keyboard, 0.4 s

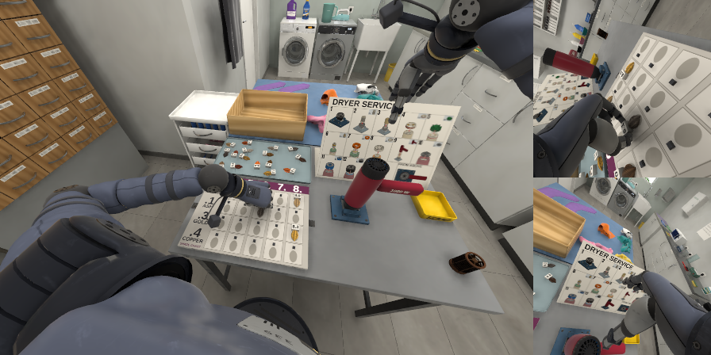R 306 208 407, 0 100 0, 46 0 89, 96, tips 15 -12 123, 21 106 124, 4 106 125, -13 107 122, -28 104 102. L -16 521 331, 8 92 37, -98 1 18, 11, tips 15 -29 124, 15 -64 125, 7 -45 62, -10 -42 56, -22 -41 51. Base. Head 27 49. Camera 550, 0 75 66, 100 0 0

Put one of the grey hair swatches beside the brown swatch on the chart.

L> r1 z6 thumb 0 5 1 index 0 -6 0
